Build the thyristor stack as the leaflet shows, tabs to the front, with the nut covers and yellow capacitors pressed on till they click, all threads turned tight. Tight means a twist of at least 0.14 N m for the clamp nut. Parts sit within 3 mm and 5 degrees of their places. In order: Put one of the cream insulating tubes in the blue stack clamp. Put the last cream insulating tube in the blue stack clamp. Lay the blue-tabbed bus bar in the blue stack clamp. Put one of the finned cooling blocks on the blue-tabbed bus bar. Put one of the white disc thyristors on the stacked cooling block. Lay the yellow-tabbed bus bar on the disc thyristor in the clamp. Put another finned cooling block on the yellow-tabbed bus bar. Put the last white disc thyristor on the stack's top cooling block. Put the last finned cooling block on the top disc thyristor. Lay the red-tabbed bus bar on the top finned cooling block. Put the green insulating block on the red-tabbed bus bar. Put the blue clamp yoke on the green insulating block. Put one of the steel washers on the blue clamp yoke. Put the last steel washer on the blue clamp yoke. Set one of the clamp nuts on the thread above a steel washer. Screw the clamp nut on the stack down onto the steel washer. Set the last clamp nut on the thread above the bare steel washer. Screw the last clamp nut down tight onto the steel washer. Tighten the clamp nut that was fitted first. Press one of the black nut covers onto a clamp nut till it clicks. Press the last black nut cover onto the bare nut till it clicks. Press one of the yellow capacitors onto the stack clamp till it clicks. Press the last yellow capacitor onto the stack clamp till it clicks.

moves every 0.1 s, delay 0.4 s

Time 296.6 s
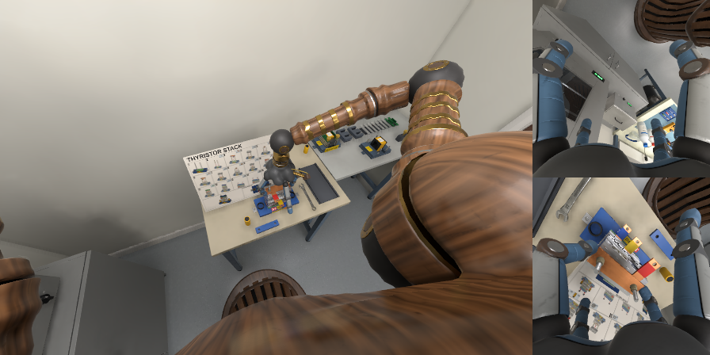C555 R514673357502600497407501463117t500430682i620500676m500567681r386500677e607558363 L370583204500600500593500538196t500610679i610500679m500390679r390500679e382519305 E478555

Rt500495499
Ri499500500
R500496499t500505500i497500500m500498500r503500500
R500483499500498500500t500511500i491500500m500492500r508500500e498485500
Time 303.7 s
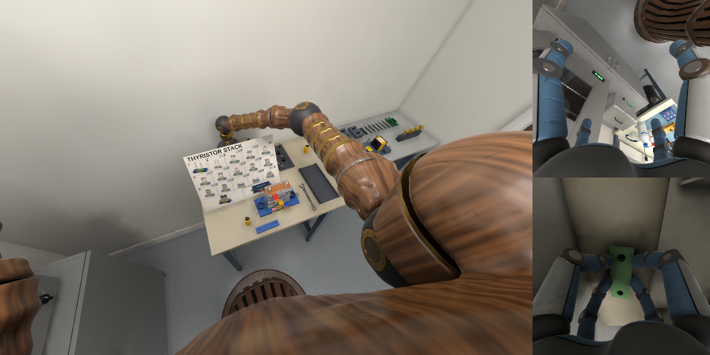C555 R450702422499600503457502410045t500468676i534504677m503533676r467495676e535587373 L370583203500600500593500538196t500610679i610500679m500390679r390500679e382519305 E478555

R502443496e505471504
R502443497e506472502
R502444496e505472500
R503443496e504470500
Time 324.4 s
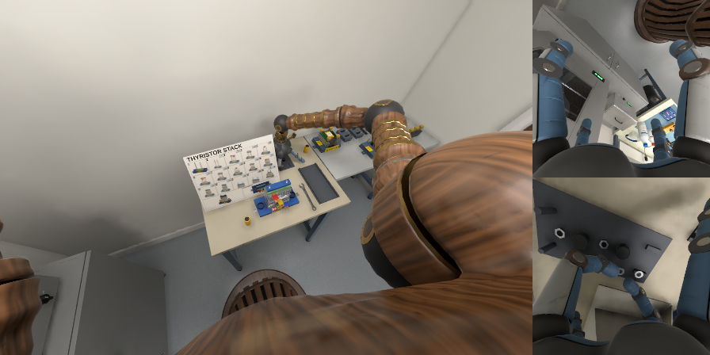C555 R518708424500600500496500400017t500482663i644500659m500518662r354500658e591587367 L370583204500600500593500538196t500610679i610500679m500390679r390500679e382519305 E478555

hold
Rt500505500i502500498m500496500
hold
Rt500505500m500495500
Rt500505500m500495500
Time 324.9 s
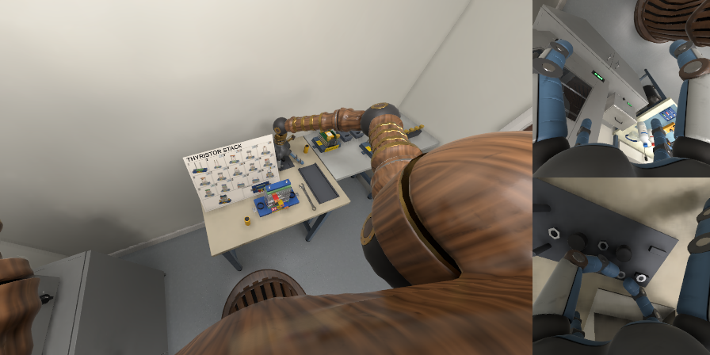C555 R517710424500600500496500400017t500482663i644500659m500518662r354500657e590589367 L370583204500600500593500538196t500610679i610500679m500390679r390500679e382519305 E478555

Rt500505500m500495500
R500500498t500501499i502500498m500498498r501500501
Rt500503496i499500501m500494494r505500505
Ri495500504r508500506
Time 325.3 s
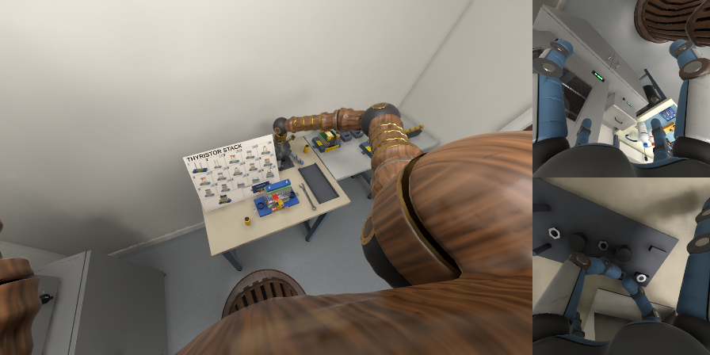C555 R517709424500600500496500400008t500487663i643500660m500515663r354500657e590589367 L370583204500600500593500538196t500610679i610500679m500390679r390500679e382519305 E478555

Rt500505497i493500505m500493496r508500506
R501500499i493500505r508500506
Ri492500506r508500505
Ri492500505r508500505
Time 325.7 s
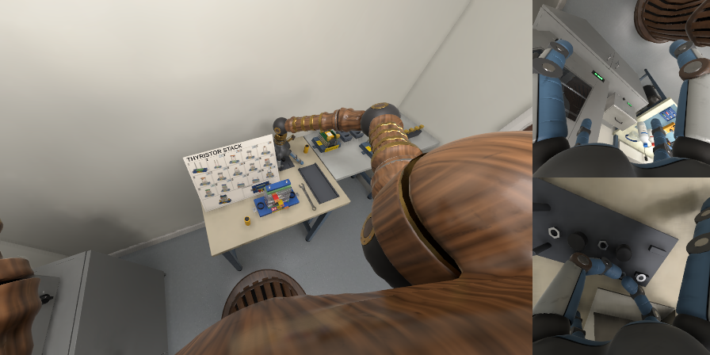C555 R517710424500600500496500400008t500487663i641500662m500515663r358500661e591589367 L370583204500600500593500538196t500610679i610500679m500390679r390500679e382519305 E478555

R500501499i493500505r508500505
Rr507500504
Ri496500503r506500504
Ri498500501r506500504
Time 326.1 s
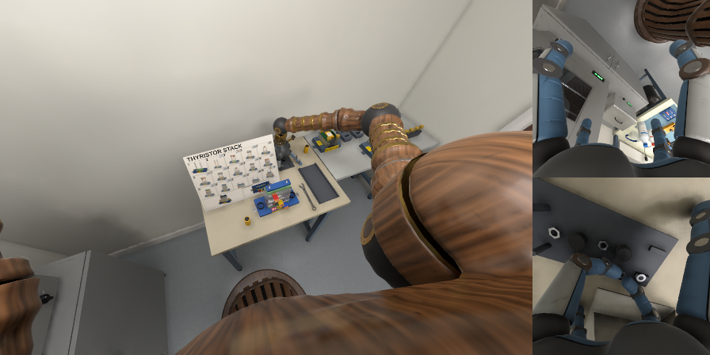C555 R518709424500600500496500400007t500487664i631500669m500515664r369500668e591589367 L370583204500600500593500538196t500610679i610500679m500390679r390500679e382519305 E478555

Ri499500500r506500504
R501496499
R502491499i497500502
R509485502i495500503
R521478505
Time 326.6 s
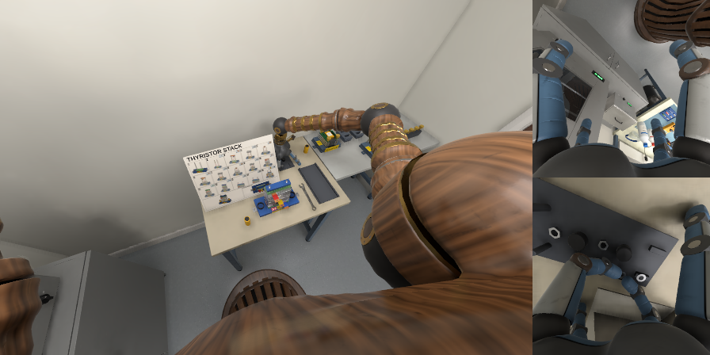C555 R517709424500600500496500400007t500487664i629500671m500515664r373500671e590589368 L370583204500600500593500538196t500610679i610500679m500390679r390500679e382519305 E478555

R534475508e520484495
R543476510e524484492
R545476504e527486489
R543473493e531482486
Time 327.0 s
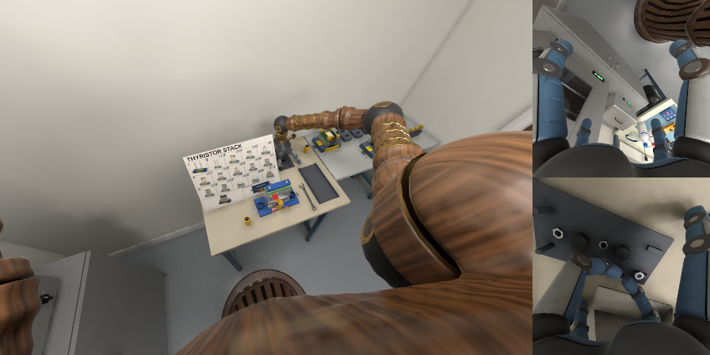C555 R520705424500600500496500400007t500488664i626500673m500515664r378500674e595585366 L370583204500600500593500538196t500610679i610500679m500390679r390500679e382519305 E478555

R538469482e534477483
R531466473500501500500e535473480
R525464467
R521464464
